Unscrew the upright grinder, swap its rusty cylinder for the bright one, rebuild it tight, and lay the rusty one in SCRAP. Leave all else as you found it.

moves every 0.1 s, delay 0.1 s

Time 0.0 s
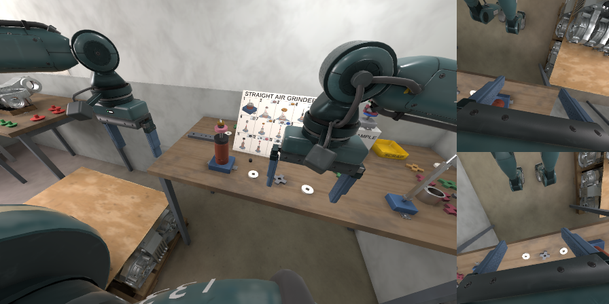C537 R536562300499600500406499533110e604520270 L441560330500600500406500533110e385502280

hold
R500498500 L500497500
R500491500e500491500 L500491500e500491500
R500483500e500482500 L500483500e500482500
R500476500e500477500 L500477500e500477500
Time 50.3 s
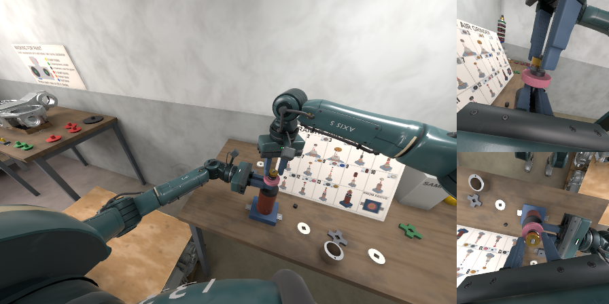C537 R535584334500600500400500502035e589536283 L537596332593500464464500407011e428594304

R500501500500556500500e501496499
R500500500500556500500
R500500500500556500500
R500500500500554500500
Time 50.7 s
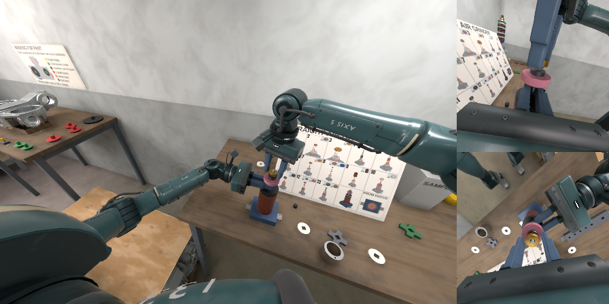C537 R535584334500600500435500576035e589534283 L537596332593500464464500407011e428594304

R500500500500554500500
R500500500500556500500
R500500500500556500500
R500500500500555499500
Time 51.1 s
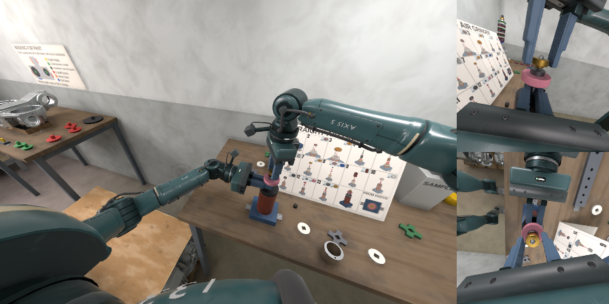C537 R535584334500600500511500599035e589534283 L537596332593500464464500407011e428594304

R500500500500555499500
R500500500500555500500
R500500500500555500500
R500500500500555500500
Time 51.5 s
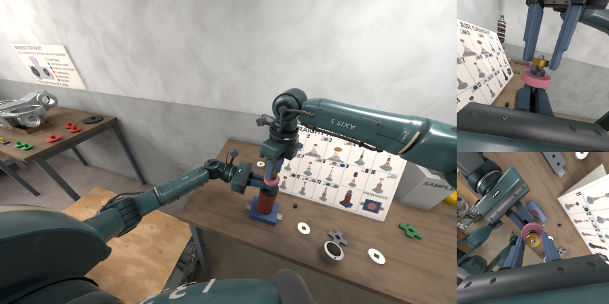C537 R535584334500600500580500560035e589533283 L537596332593500464464500407011e428594304

R500500500500555500500e500494499
R500500500500555500500
R500500500500555499500
R500500500500555499500
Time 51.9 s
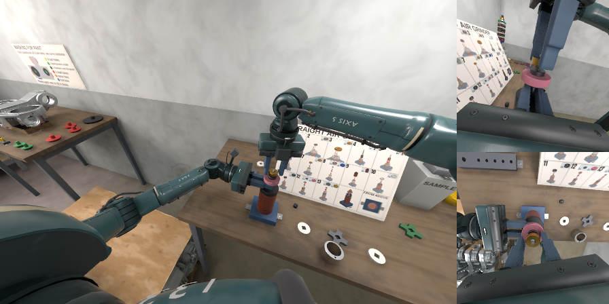C537 R535584334500600500598500482035e589531283 L537596332593500464464500407011e428594304

R500500500500555500500
R500500500500555500500
R500500500500556500500
R500500500500556499500
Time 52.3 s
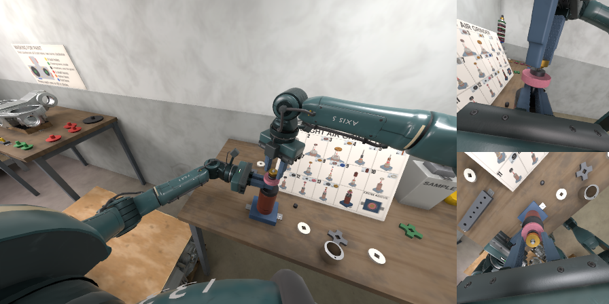C537 R535584334500600500554500416035e589529283 L537596332593500464464500407011e427594304

R500500500500555499500
R500500500500554500500
R500500500500552500500
R500500500500533500500
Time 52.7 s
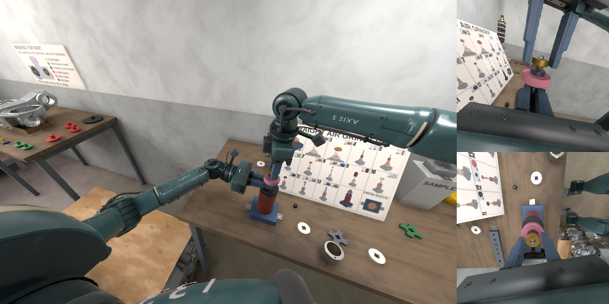C537 R535584334500600500476500403035e589528282 L537596332593500464464500407011e428594304

R500500500500512500500
hold
hold
R500500500500477500466
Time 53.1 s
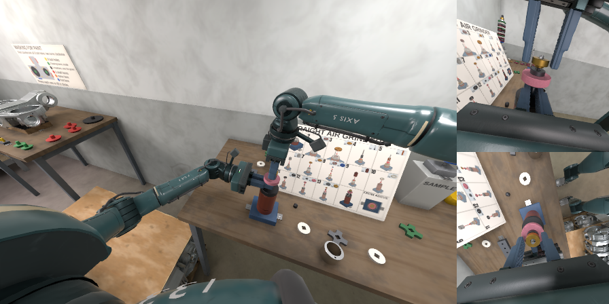C537 R535584334500600500457500410035e589527282 L537596332593500464464500407011e428594304

R500500500500456500500
R500501500500447500500
R500500500500447500500
R500500500500447500500
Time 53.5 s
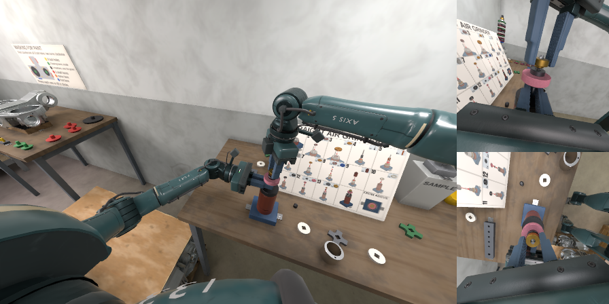C537 R535584334500600500517500402027e589528282 L537596332593500464464500407011e428594304

R500500500500447500500
R500500500500447501500
R500500500500447501500
R500501500500447500500
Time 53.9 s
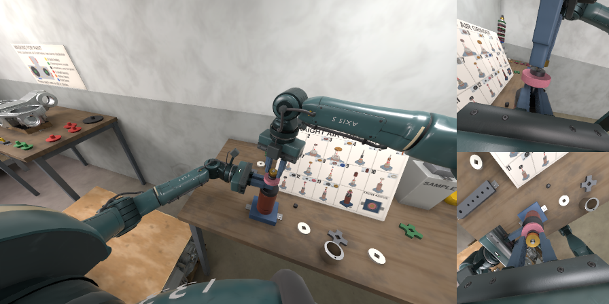C537 R535584334500600500582500443027e589530283 L537596332593500464464500407011e428594304

R499501500500447500500
R500501500500448500500
R500501500499447501500
R500501500499447501500
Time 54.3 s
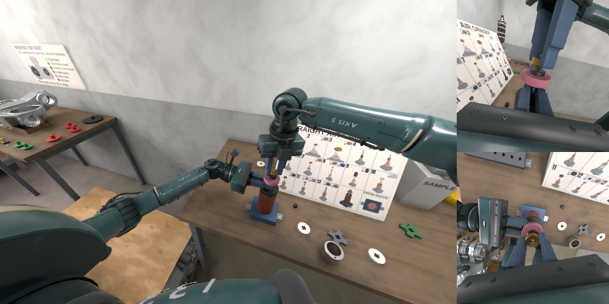C537 R535584334500600500598500518027e589531283 L537596332593500464464500407011e428594304

R500501500500446500500
R500501500500447500500
R500501500499448501500
R500501500499448501500
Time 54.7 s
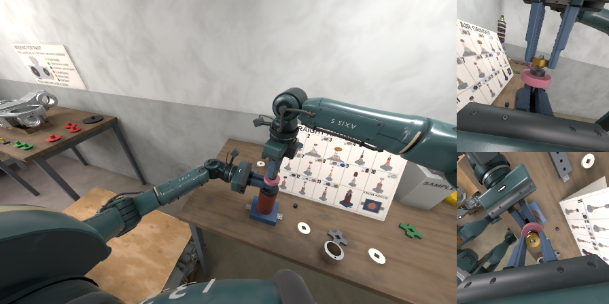C537 R535584334500600500556500583027e589533283 L537596332593500464464500407011e428594304

R500501500500447500500
R500501500500447500500
R500501500499446500500
R500501500499447500500
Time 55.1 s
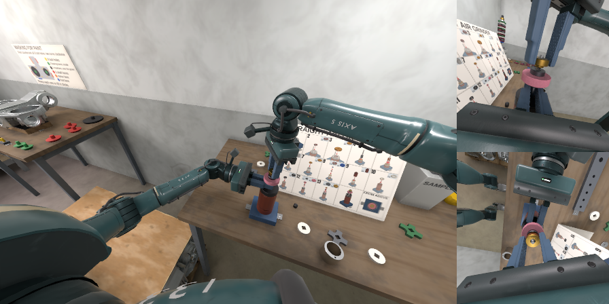C537 R535584334500600501481500598027e590534283 L537596332593500464464500407011e428594304

R499501500500447500500
R500501500500447500500
R500501500499447500500
R500501500499448500500
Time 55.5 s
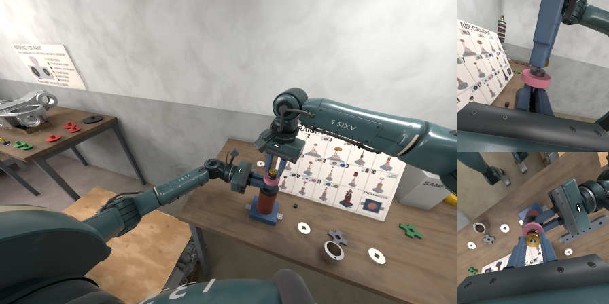C537 R535584334500600500416500555027e589535283 L537596332593500464464500407011e427594304

R500500500500451500500
R500497500500469500500
R500495500
R499495500500498500500
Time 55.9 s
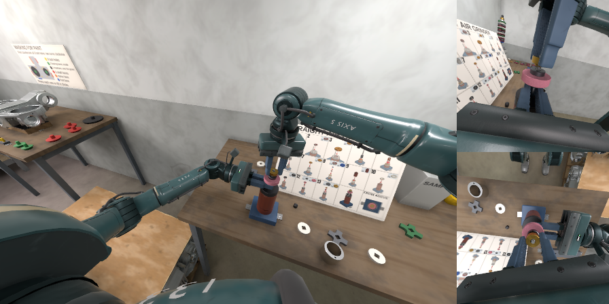C537 R535583334500600500400500501027e589535283 L537596332593500464464500407011e427594304

hold
R500499500
hold
R500499500
R500493500
R500485500 L500500500500500500540
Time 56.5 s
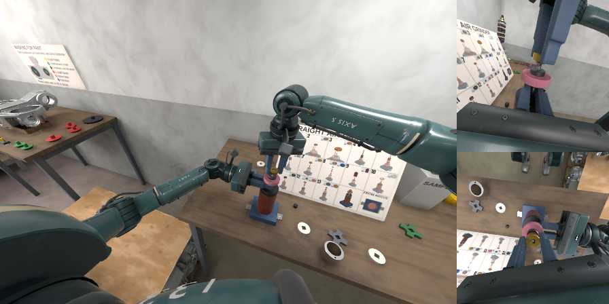C537 R535582334500600500400500500027e589534283 L537596332593500464464500407011e428594304

R501479500 L500500500500500500540
R505478500500502500500 L500500500500500500540
R517483498500508500500e511489493 L500500500500500500540
R528491496500515500500e520492488 L500500500500500500540
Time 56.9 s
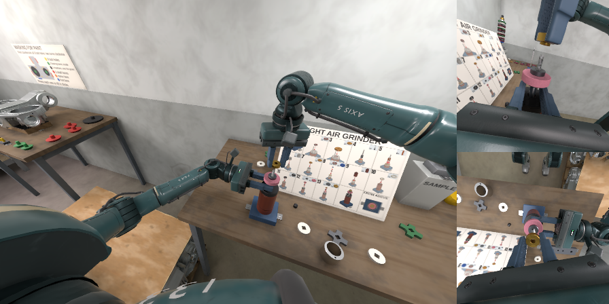C537 R536574334500600500400500502027e589531283 L537596332593500464464500407033e428594304

R533506494500519500500 L500500499500500500533
R531522495499520500500
R528535496499519500500
R525543496500519500500
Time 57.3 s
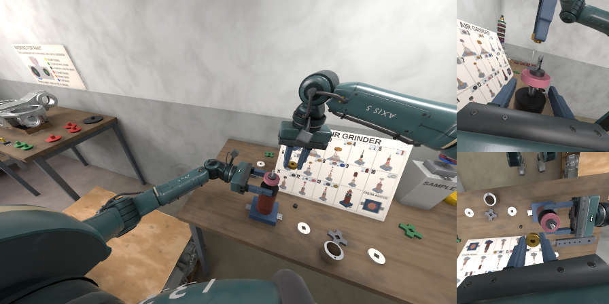C537 R549576332500600500404500527027e598531277 L537596332593500464464500407069e427594304

R524546496500519500500
R524547496500520500500 L501502500
R524547496500520500500 L502512500
R524546496501519500500 L502522499
